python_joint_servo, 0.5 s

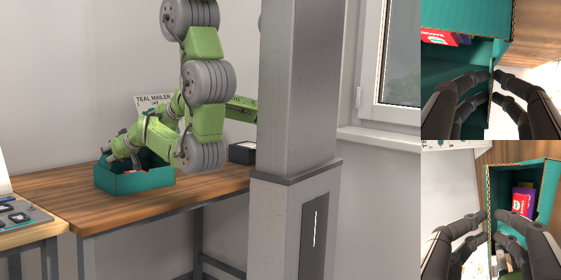R joints -52 -51 72 82 -24 -90 -90, 454 -26 1007, 82 -16 -55, -54 10 -84, 8, tips 18 -12 146, 18 12 147, -18 11 147, -18 -12 147. L joints -18 -32 28 100 -1 -44 -59, 531 86 928, 86 -14 -49, 12 99 -8, 3, tips 18 10 148, 18 -10 146, -18 -11 147, -18 8 146. Torso joints 776. Base. Camera -735 1075 1324, 63 -75 -21, -76 -65 2
right.servo_j([-0.904, -0.884, 1.250, 1.431, -0.416, -1.571, -1.567])
right.gripper.move(0.008)
right.move_thumb(0.018, -0.012, 0.146)
right.move_index(0.018, 0.012, 0.147)
right.move_middle(-0.018, 0.011, 0.147)
right.move_ring(-0.018, -0.012, 0.147)
left.servo_j([-0.316, -0.551, 0.497, 1.750, -0.020, -0.762, -1.034])
left.gripper.move(0.003)
left.move_thumb(0.018, 0.010, 0.148)
left.move_index(0.018, -0.010, 0.146)
left.move_middle(-0.018, -0.011, 0.147)
left.move_ring(-0.018, 0.008, 0.146)
torso.move(0.776)
base.move(0.000, 0.000, 0.000)

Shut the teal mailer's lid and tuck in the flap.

right.servo_j([-0.901, -0.880, 1.248, 1.426, -0.417, -1.565, -1.571])
right.gripper.move(0.000)
right.move_thumb(0.018, -0.006, 0.145)
right.move_index(0.018, 0.004, 0.145)
right.move_middle(-0.018, 0.002, 0.145)
right.move_ring(-0.018, -0.004, 0.144)
left.servo_j([-0.291, -0.669, 0.602, 1.866, 0.063, -1.076, -1.051])
left.gripper.move(0.055)
left.move_thumb(0.018, 0.037, 0.146)
left.move_index(0.018, -0.036, 0.146)
left.move_middle(-0.018, -0.038, 0.146)
left.move_ring(-0.018, 0.036, 0.146)
